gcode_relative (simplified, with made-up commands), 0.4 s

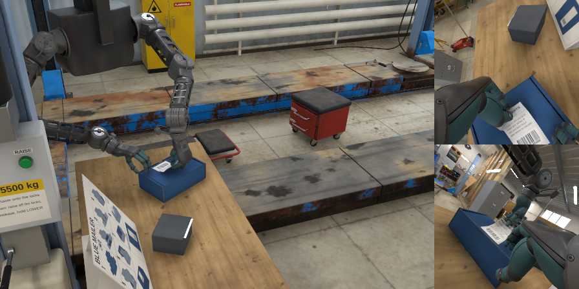R 484 -93 899, 40 25 -88, 76 45 47, 51, tips 15 14 125, 21 80 125, 4 80 126, -13 80 122. L 594 -8 935, -54 -5 -84, -83 -12 54, 0, tips 15 -39 124, 21 -49 125, 4 -50 125, -13 -47 122. Base. Camera 1798 -811 1879, -65 56 -51, 65 76 1

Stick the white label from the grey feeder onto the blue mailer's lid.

T1 G91 G1 X-1.5 Y38.3 Z13.9
T2 G91 G1 X4.7 Y0.9 Z-0.1 A0.0 B0.1 C-0.5 S0.1
T2 M100 (thumb) -1.5 0.1 0.1
T2 M100 (index) 0.7 -1.2 0.3
